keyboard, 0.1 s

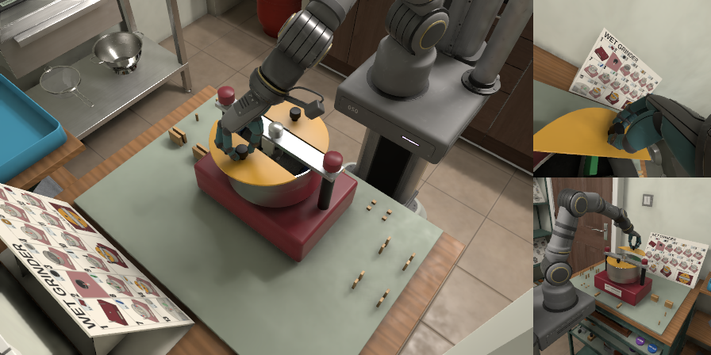R -41 561 467, 0 100 -1, -95 0 -32, 14, tips 13 25 105, 20 52 106, 6 52 105. Base. Camera 828, 0 81 59, 100 0 0

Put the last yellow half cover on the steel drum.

> d3 f3 w4 x14
